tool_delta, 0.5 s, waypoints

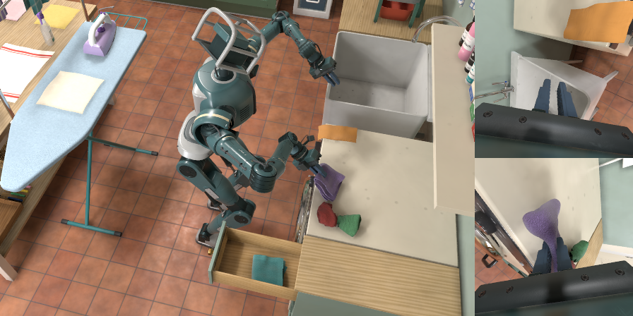R 353 1537 1111, 70 63 -32, 58 -77 -26, 10. L 444 1429 1541, 67 72 -19, -69 70 19, 14. Base. Camera 2458, 0 79 61, 100 0 0

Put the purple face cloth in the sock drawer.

R493568472497503497490 L500500500 B500500500
